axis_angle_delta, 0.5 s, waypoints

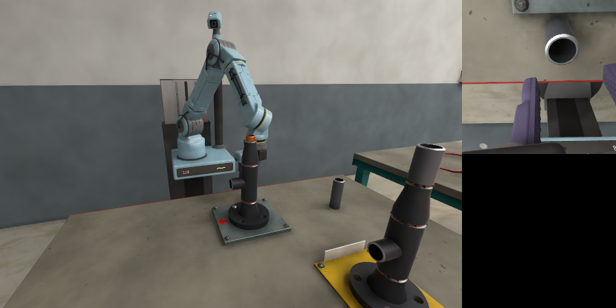R 531 172 104, 1 0 -100, 18 -98 0, 51. Base. Camera 1163 -113 406, -91 28 -32, 29 96 0

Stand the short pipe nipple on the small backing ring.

position: 0.0 0.3 -1.8; rotation: 0.44 -0.89 -0.05 0.1
base: 0.0 0.1 0.0
